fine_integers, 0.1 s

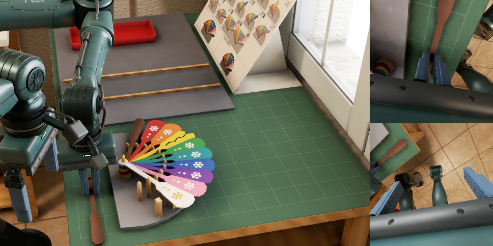R 385 -158 197, 0 0 -100, 0 -100 0, 110. L 393 50 12, 0 0 -100, -93 -37 0, 9. Base. Camera 715 -800 808, -12 81 -58, 99 15 0
38528,-15809,19656,-31401,6,-16,11000,39307,5047,1202,-25994,17600,-27,876,0,0,0

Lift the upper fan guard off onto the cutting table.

38544,-15809,19646,-31401,7,-8,11000,39307,5047,1102,-26008,17590,-24,2176,15,-7,0
